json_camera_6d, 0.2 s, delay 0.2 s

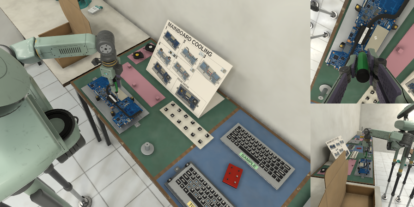R -183 -81 1077, 0 59 81, 36 -76 55, 20. Base. Camera 974, 0 -59 -81
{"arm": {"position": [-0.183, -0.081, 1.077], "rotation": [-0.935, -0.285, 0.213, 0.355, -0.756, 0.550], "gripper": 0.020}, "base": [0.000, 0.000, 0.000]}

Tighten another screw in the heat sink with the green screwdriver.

{"arm": {"position": [-0.184, -0.078, 1.081], "rotation": [-0.840, -0.436, 0.323, 0.542, -0.680, 0.494], "gripper": 0.000}, "base": [0.000, 0.000, 0.000]}
